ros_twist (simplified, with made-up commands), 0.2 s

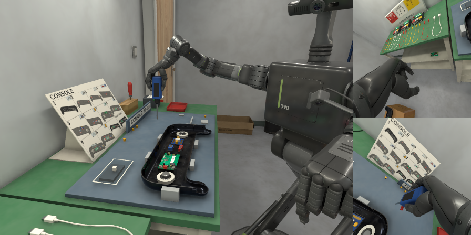R 439 -457 244, 0 -1 -100, 85 -52 1, 36, tips 15 21 124, 21 72 125, 4 72 125, -13 73 122, -28 68 109. L 423 310 168, 0 0 -100, -100 0 0, 24, tips 15 -20 125, 15 -74 126, 6 -44 74, -10 -40 66, -21 -39 59. Base. Camera 755 470 428, -39 -86 -32, -91 41 1

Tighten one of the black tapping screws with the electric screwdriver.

right_twist: {linear: {x: 0.038, y: 0.227, z: -0.015}, angular: {x: 0.01, y: 0.04, z: 0.41}}
right_gripper: {position: 0.021}
right_thumb: {thumb_x: 0.000, thumb_y: 0.000, thumb_z: 0.000}
right_index: {index_x: 0.000, index_y: 0.000, index_z: 0.000}
right_middle: {middle_x: 0.000, middle_y: 0.000, middle_z: 0.000}
right_ring: {ring_x: 0.000, ring_y: 0.000, ring_z: 0.000}
right_little: {little_x: 0.000, little_y: 0.000, little_z: 0.000}
left_twist: {linear: {x: 0.000, y: 0.000, z: 0.000}, angular: {x: 0.00, y: 0.00, z: 0.00}}
left_gripper: {position: 0.025}
left_thumb: {thumb_x: 0.000, thumb_y: 0.000, thumb_z: 0.000}
left_index: {index_x: 0.000, index_y: 0.000, index_z: 0.000}
left_middle: {middle_x: 0.000, middle_y: 0.000, middle_z: 0.000}
left_ring: {ring_x: 0.000, ring_y: 0.000, ring_z: 0.000}
left_little: {little_x: 0.000, little_y: 0.000, little_z: 0.000}
cmd_vel: {linear: {x: 0.000, y: 0.000}, angular: {z: 0.00}}
